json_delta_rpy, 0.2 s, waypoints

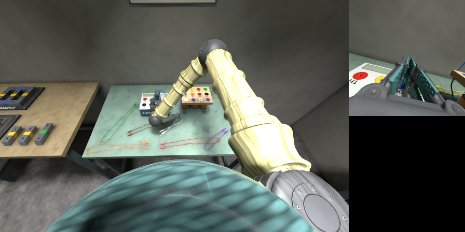R 829 -94 146, 97 -26 0, -26 -97 -1, 6. Base. Head -16 53. Camera 121 -21 810, 58 -17 -80, -28 -96 0

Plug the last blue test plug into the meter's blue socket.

{"arm": {"position": {"x": 0.2, "y": -0.3, "z": 0.7}, "rotation": {"roll": 0.0, "pitch": -0.1, "yaw": 0.0}, "grip": 0.16}, "base": {"forward": -0.1, "left": 0.0, "turn_left": 0.0}, "head": {"pan": 0.1, "tilt": 0.0}}
